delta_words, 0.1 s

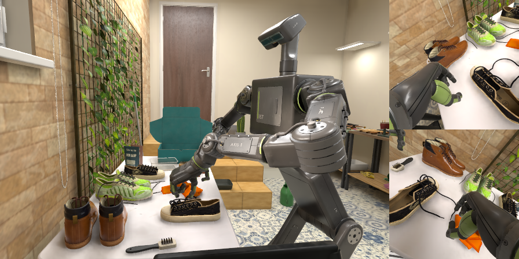R 19 378 1031, 0 97 -24, -99 -4 -14, 17, tips 17 23 107, 17 66 108, 6 44 74, -10 40 66, -21 39 59. L -33 328 776, 3 97 25, 99 0 -11, 18, tips 15 -23 124, 15 -68 125, 6 -43 74, -10 -40 66, -21 -39 60. Base. Camera 467, 0 13 99, 100 -2 0

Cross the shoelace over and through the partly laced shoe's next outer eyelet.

R left 14 down 5 away 3 tipaway 2 ccw 17 tipright 2 close 9t501507500i501497500m500500499r500500500l500500500 L right 0 tipaway 0 close 9t500493500i500505500m499500500r500499500l500500499 B500500500
